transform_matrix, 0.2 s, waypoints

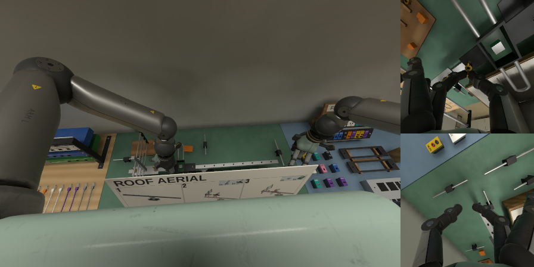R 389 -475 184, 0 0 -100, -92 39 0, 18, tips 0 -19 145, 23 102 129, 0 17 147, -23 101 131. L 365 142 147, -2 18 -98, -71 -69 -11, 0, tips 0 10 144, 23 -89 140, 0 -6 146, -23 -82 144. Base. Camera 123 -7 845, 52 -3 -85, -7 -100 0
right matrix: -0.386 -0.922 -0.002 0.389 -0.922 0.386 -0.001 -0.475 0.001 0.002 -1.000 0.184; gripper: 0.018; thumb: 0.000 -0.019 0.145; index: 0.023 0.102 0.129; middle: 0.000 0.017 0.147; ring: -0.023 0.101 0.131
left matrix: 0.703 -0.711 -0.018 0.365 -0.697 -0.695 0.176 0.142 -0.138 -0.111 -0.984 0.147; gripper: 0.000; thumb: 0.000 0.010 0.144; index: 0.023 -0.089 0.140; middle: 0.000 -0.006 0.146; ring: -0.023 -0.082 0.144
base: 0.000 0.000 0.000

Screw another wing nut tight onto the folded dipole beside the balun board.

right matrix: -0.386 -0.922 -0.002 0.389 -0.922 0.386 -0.001 -0.475 0.002 0.001 -1.000 0.184; thumb: 0.000 -0.018 0.145; index: 0.023 0.102 0.130; ring: -0.023 0.103 0.128
left matrix: 0.703 -0.711 -0.018 0.365 -0.698 -0.694 0.176 0.142 -0.138 -0.111 -0.984 0.145; thumb: 0.000 0.000 0.140; middle: 0.000 0.010 0.139
base: 0.000 0.000 -0.001
